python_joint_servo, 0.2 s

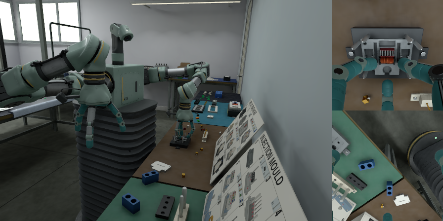R joints 153 86 -125 115 -135 149 31, 314 -478 241, 0 0 -100, -49 87 0, 142, tips 0 -82 147, 71 41 147, -71 41 147. L joints 101 26 -112 124 -115 83 -158, 383 87 50, 0 0 -100, -65 76 0, 35, tips 0 26 147, 22 -13 147, -22 -13 146. Torso joints 323. Base. Camera 763 -942 485, -41 87 -26, 90 44 4
right.servo_j([2.671, 1.507, -2.189, 2.010, -2.365, 2.596, 0.535])
right.gripper.move(0.142)
right.move_thumb(0.000, -0.082, 0.147)
right.move_index(0.071, 0.041, 0.147)
right.move_middle(-0.071, 0.041, 0.147)
left.servo_j([1.763, 0.456, -1.953, 2.159, -2.013, 1.456, -2.756])
left.gripper.move(0.035)
left.move_thumb(0.000, 0.026, 0.147)
left.move_index(0.022, -0.013, 0.147)
left.move_middle(-0.022, -0.013, 0.146)
torso.move(0.323)
base.move(0.000, 0.000, 0.000)

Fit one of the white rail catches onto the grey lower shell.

left.servo_j([1.805, 0.505, -1.930, 2.194, -1.978, 1.489, -2.706])
